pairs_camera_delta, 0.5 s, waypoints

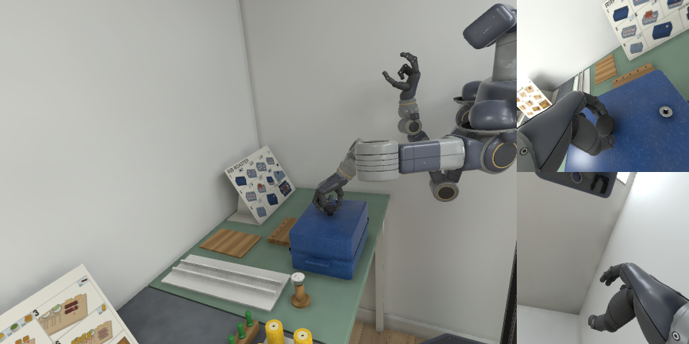R 496 -389 1108, -73 -68 -2, 64 -68 -36, 67, tips 15 6 124, 23 88 126, 6 88 125, -10 40 66, -22 39 60. L 256 127 1097, 13 94 32, 97 -5 -25, 38, tips 16 -20 124, 24 -73 125, 6 -73 125, -10 -40 66, -21 -39 60. Base. Camera 694, -13 -94 -33

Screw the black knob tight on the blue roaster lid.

R: position x=+0 y=+0 z=-1 grip=-1 thumb thumb_x=+0 thumb_y=+0 thumb_z=+0 index index_x=+0 index_y=-1 index_z=+0 ring ring_x=+0 ring_y=+1 ring_z=+0 little little_x=+0 little_y=+0 little_z=+0 | L: position x=+1 y=+1 z=-1 rotation rx=+6.2 ry=+44.2 rz=+15.0 grip=-18 thumb thumb_x=+1 thumb_y=-30 thumb_z=-8 index index_x=-2 index_y=+16 index_z=-4 middle middle_x=-1 middle_y=+16 middle_z=-5 ring ring_x=+0 ring_y=+0 ring_z=-5 little little_x=+1 little_y=+0 little_z=-4 | base forward=+0 left=+0 turn_left=+0.0
